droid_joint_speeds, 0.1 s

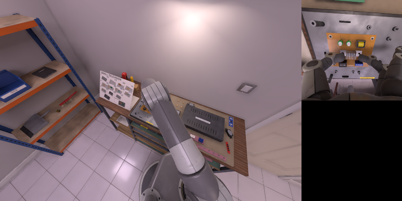R joints -60 59 -20 77 6 56 109, 505 477 915, 0 -3 -100, 1 -100 3, 36, tips 0 -31 158, 30 123 158, 0 28 160, -30 123 158. Torso joints 879. Base. Head 28 52. Camera 6 192 1742, 54 29 -79, 47 -88 0

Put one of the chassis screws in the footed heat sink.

[-0.02, -0.20, -0.03, 0.17, -0.03, 0.03, -0.04, 0.85, 0.000, 0.080, 0.000, 0.000, 0.000, 0.000, 0.000, -0.080, 0.000, 0.000, 0.000, 0.000, 0.001, 0.000, 0.000, 0.00, 0.00, 0.00]
